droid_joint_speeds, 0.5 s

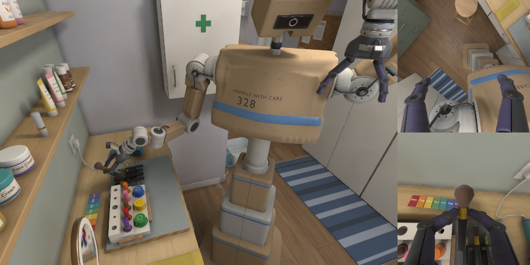R joints -9 12 22 105 33 -59 90, 322 -623 953, 38 -64 -67, -79 -60 11, 15, tips 0 -17 145, 0 15 146. L joints -2 147 71 125 -74 77 -90, 169 226 1387, 0 0 -100, 0 -100 0, 126, tips 0 75 146, 0 -74 147. Torso joints 652. Base. Camera 844 52 1620, -78 -32 -54, -38 93 -1

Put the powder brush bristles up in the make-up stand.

[0.19, -0.35, -0.66, -0.48, 0.54, 1.48, 0.06, 1.00, 0.000, 0.000, 0.000, 0.000, 0.000, 0.000, 0.00, 0.00, 0.01, 0.00, 0.00, 0.00, 0.01, 0.00, 0.000, 0.000, 0.000, 0.000, 0.000, 0.000, 0.000, 0.000, 0.000, 0.000]
